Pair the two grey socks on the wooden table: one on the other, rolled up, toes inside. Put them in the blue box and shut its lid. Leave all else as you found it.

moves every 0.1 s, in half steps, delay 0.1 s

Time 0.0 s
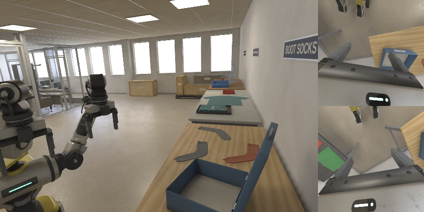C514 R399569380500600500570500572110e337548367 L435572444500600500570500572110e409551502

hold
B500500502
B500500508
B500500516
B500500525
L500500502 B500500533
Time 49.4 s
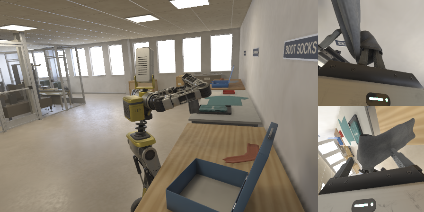C514 R570574667535564569471577443108e570552561 L574573677588500453547494588016e463593733

R500508514 L496520519407500548500
R500502504 L498518516407498548500
L498518516405498549500
R500500500 L498520518405500549500
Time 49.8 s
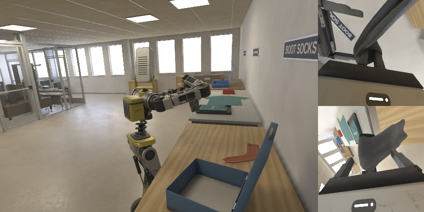C514 R570576671534564569472577443108e570553565 L573578681589500454534568565016e460600731

L498520518407500548500
L498520516407500548500e488512497
R500500500 L496520517405498549500
L496518519405498549500
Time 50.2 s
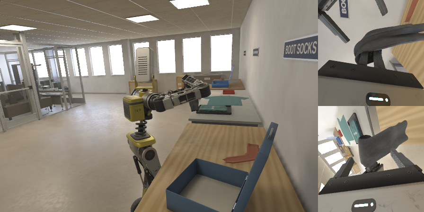C514 R570576672534564569472577443108e570553565 L572582684589500454500600501016e458605730

L498518518405500547500
R500502502 L498520518405500547500
R499506508 L498520516407498548500
R494512519 L498520518407498548500
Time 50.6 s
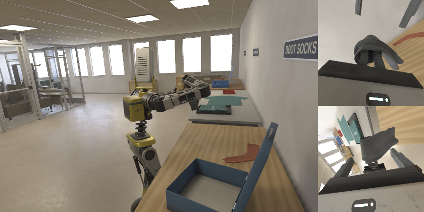C514 R570576672534564569472577443108e570553565 L572586689589500454467569435016e455607729

R491518527 L496520519405500547500e487492506
R490520533 L496520519405500547500e487490506
R488520534 L498518516409498546500e490490505
R491518527 L498516514426498538500
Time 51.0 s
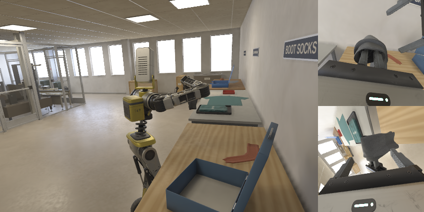C514 R569579677534564569472577443108e570554571 L571591693589500455455495411016e452605730

R494514519 L499510510449500526500
L498506504473500513500
hold
R500500500 L500500500500500500500
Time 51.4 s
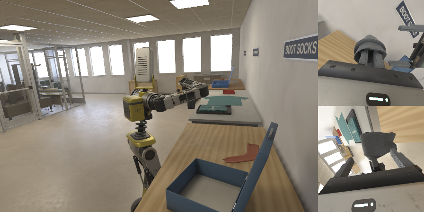C514 R567582682534564569472577443108e570555575 L571593695590500456461450422016e451605731

hold
hold
hold
hold
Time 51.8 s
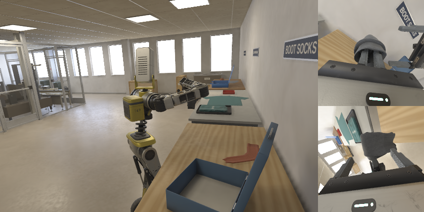C514 R567582682534564569472577443108e570555575 L571593695590500456462450422016e451605730

hold
R504510514
R507524529
R513540545
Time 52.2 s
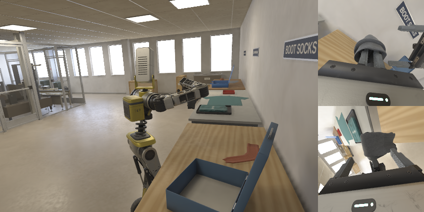C514 R567583683534564569472577443108e570556576 L571593695590500456461450422016e451605730

R516548555
R516546555
R515542549500500500471e490516541 L500498500500500500497
R514532537
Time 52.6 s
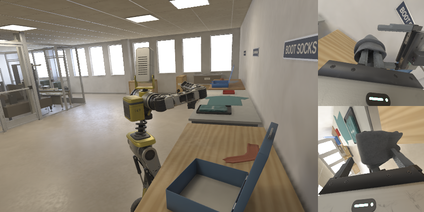C514 R571593694534564569472577442108e569561586 L571593695590500456461450422016e451605730

R511522525500500500460 L500500500500500500496
R507514513500500500465
R505506506500500500490
R502504504500500500490
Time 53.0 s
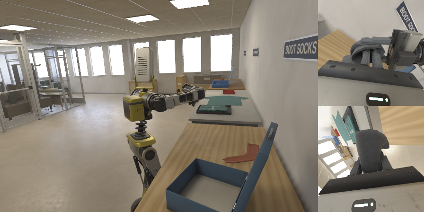C514 R573598700534564568472576442044e567563591 L571593695590500456462450422008e451604731

R502504504500500500490
R502504504500500500490
R502504504500500500490 L498496496
R502504502498500500490 L496496496
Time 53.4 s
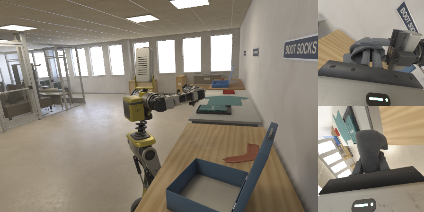C514 R573598700534564569472577443036e567564591 L571594695590500456462450422008e451604731

R502504502498502500490 L492496497
R504504502498502500490 L484496502
L474496505
L469496509
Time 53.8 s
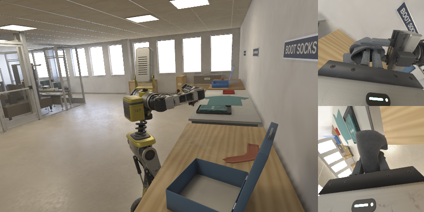C514 R572598701533563570472577443035e567564592 L570594696590500456463449423008e450604731

L463496512
L452496519
L437496529
R512500497500500500490 L425502532
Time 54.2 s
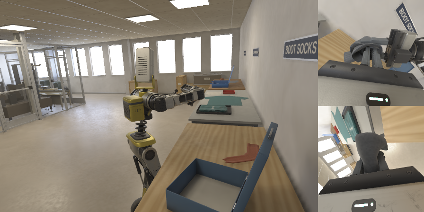C514 R572599701534564569472577442026e567564592 L564593699590500456462450422008e443605731

R498500500500500500490 L427500534
R498498500500500500490 L441500529
R500498500500500500490 L458500521
R500500500500500500492 L479500510
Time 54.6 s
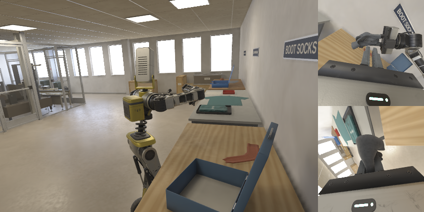C514 R573599701534564569472577443017e567564592 L549593706590500456462450422008e428603729

R500500500498500500492
R500500500498500500492 L500500500
R500500500500500500500
hold
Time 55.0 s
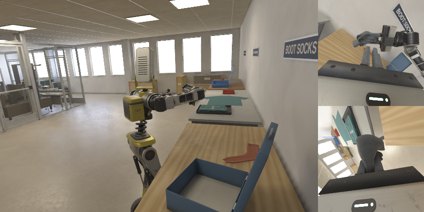C514 R574599701534564569472577442017e567564592 L546593707590500456462450422008e425603728

hold
hold
Re502514498
Re502548504
Re501568506 Le502500500
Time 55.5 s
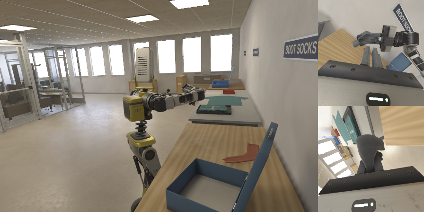C514 R573599701534564569472577442017e567565592 L546593707590500456462450422008e425603728

R500500500e495570511
Re489572513
Re484572516
Re478570519
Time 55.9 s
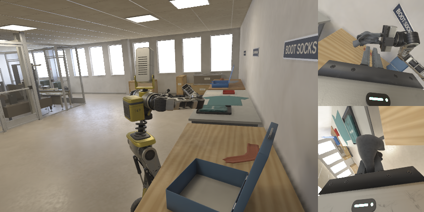C514 R573599701534564569472576442017e566580594 L546593707590500456462450422008e425603728

Re474566521
Re469562526
Re463560526
Re459556529
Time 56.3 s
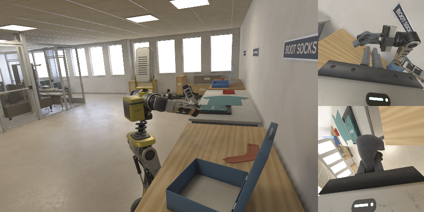C514 R573599701534564569472576442017e561595598 L546593707590500456462450422008e425603728

Re455550531
Re466532522
R500500500
hold
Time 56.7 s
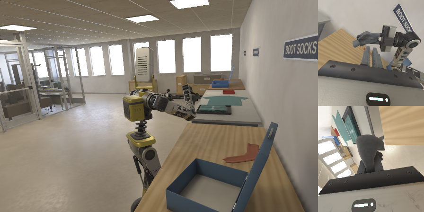C514 R573599701534564569472577442017e552605604 L546593707590500456462450422008e425603728

hold
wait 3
R517502486500504500500
R537506470500508500500
R563510447500516500500
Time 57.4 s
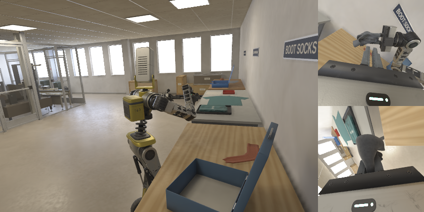C514 R575599700535564568471577443017e552606603 L546593707590500456462450422008e425603728

R583514429500522500500
R595516413500524500500
R596520405500526500500e517520438
R592524399502526500500e511526434
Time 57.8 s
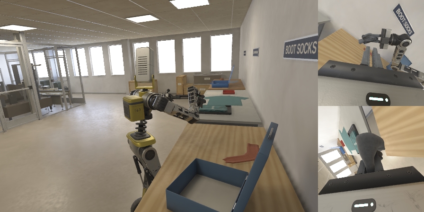C514 R592602685545564563463577448017e557609592 L546593707590500456462450422008e425603728

R587526396502528498500 L500500500500500500524
R583526390502528498500
R576528387502528498500 L500500500500500500540
R570530384502528496500 L500500500500500500524
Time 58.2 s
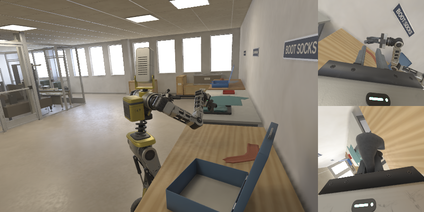C514 R611607661557563553454578457017e559614577 L546593707590500456462450422032e425603728

R564530382504528496500 L500500500500500500517
R557530379504528496500
R551530376502528496500e476518426
R544530372502528496500e470516427
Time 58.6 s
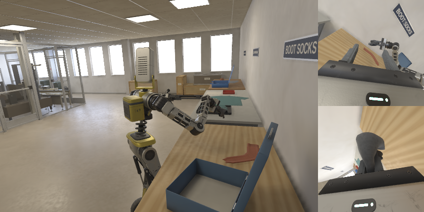C514 R625614635569559541449580469017e556618559 L546593707590500456462450422071e425603728

R538530369502528496500e468512425
R530530368502528498500
R524528367502528498500
R517526363502530498500
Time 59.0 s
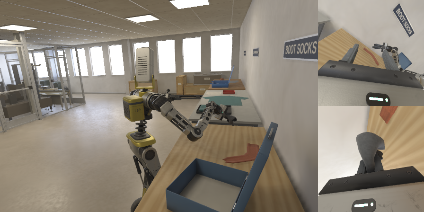C514 R634621606578557527446582480016e549621542 L546593707590500456462450422071e425603728

R509524362502530498500
R501520363500530498500e453496437
R493518364500530500500e451494441
R485516363500532502500e449490443
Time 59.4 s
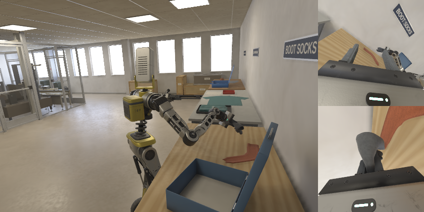C514 R636626576583555509445583493016e539620526 L546593707590500456461450422071e425603728

R477514362500532502500e446490448
R469512365500532504500e443492454
R461510365501532506500e442494464
R453508368501532508500e440500470
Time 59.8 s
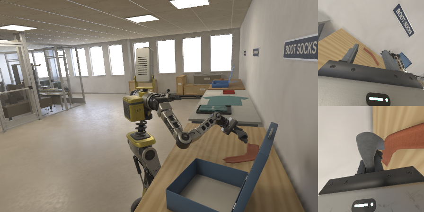C514 R631629546582556490444583506016e527617514 L546593707590500456461450422071e425603728

R444506371503532510500
R436506374505534511500
R428506377506534513500
R421506382508534515500
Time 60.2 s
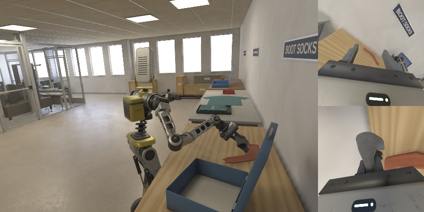C514 R619629517574561473442579520016e514617508 L546593707590500456461450422071e425603728

R413508387510534517500
R404508394512534519500
R399508400514534521500
R391508409516534520500
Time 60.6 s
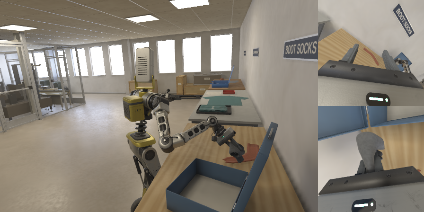C514 R601630493559571461441570539016e502618507 L546593707590500456461450422071e425603728

R386510416518536520500
R381510423520536520500
R378508431520534518500
R377508441518534516500
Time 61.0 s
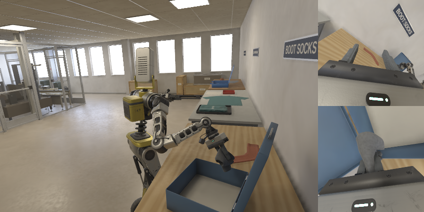C514 R576631474538583458445556562016e492618507 L546593707590500456462450422071e425603728

R384508450517532512500
R412508465513524509500
R441506480509516507500
R471504491 L500500500
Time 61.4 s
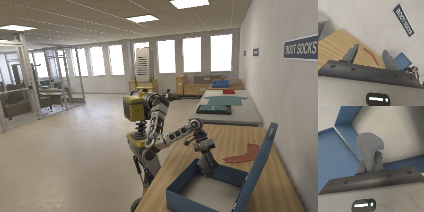C514 R553631463523589461456545578016e483618509 L546593707590500456461450422071e425603728

R490504499504504502500
hold
hold
R500500500
